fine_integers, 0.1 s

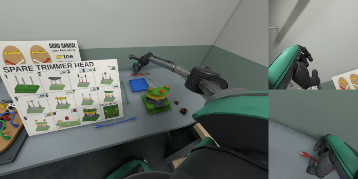R 677 -390 18, 9 23 -97, 93 -36 0, 13, tips 17 27 107, 17 68 108, 6 43 74, -10 40 66, -21 39 60. L 475 231 586, 76 0 -66, -66 0 -76, 15, tips 17 -25 107, 17 -68 108, 7 -43 75, -10 -40 66, -21 -39 60. Base. Head -30 38. Camera 126 -44 455, 60 -40 -70, -50 -86 6
67737,-39001,1792,-24645,-16890,-3029,1345,1727,2708,10670,1726,6761,10787,616,4345,7400,-968,4025,6576,-2112,3950,5960,47550,23136,58576,-17133,17113,-7791,1519,1714,-2549,10656,1720,-6808,10771,653,-4328,7451,-991,-4012,6613,-2138,-3946,5953,0,0,0,-5309,6689

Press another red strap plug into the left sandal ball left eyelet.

67876,-38028,348,-24883,-16577,-3056,964,1727,2808,10670,1726,6561,10787,616,4345,7500,-968,4025,6676,-2112,3850,5960,47587,23166,58557,-17137,17113,-7788,1534,1680,-2528,10661,1671,-6813,10764,652,-4329,7461,-996,-4027,6557,-2118,-3947,5957,3,-1,-1,-5306,6687
